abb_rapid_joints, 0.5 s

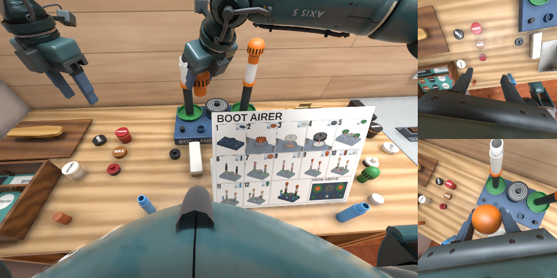R joints 108 25 -95 98 -91 68 40, 515 -3 298, 39 28 -88, 58 -81 0, 53. L joints 113 54 -98 97 -75 100 21, 459 282 302, 0 1 -100, -38 -93 0, 62. Torso joints 386. Base. Head -3 49. Camera 107 -5 530, 65 -4 -76, -6 -100 0
T_ROB_R: MoveAbsJ [108.2,24.8,-94.6,98.0,-91.5,68.2,40.4], vmax, fine, tool0;
T_ROB_R: g_MoveTo 52.8;
T_ROB_L: MoveAbsJ [113.2,54.4,-97.8,97.4,-75.3,99.6,21.1], vmax, fine, tool0;
T_ROB_L: g_MoveTo 62.3;
Set_torso [385.8];
Set_base [0.0,0.0,0.0];
Set_head [-3.4,49.3];

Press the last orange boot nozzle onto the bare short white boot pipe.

T_ROB_R: MoveAbsJ [107.9,24.9,-94.8,98.2,-91.8,67.9,40.5], vmax, fine, tool0;
T_ROB_R: g_MoveTo 47.5;
T_ROB_L: MoveAbsJ [112.7,54.5,-97.7,97.7,-75.7,99.3,21.2], vmax, fine, tool0;
Set_torso [413.3];
Set_head [-3.4,49.2];
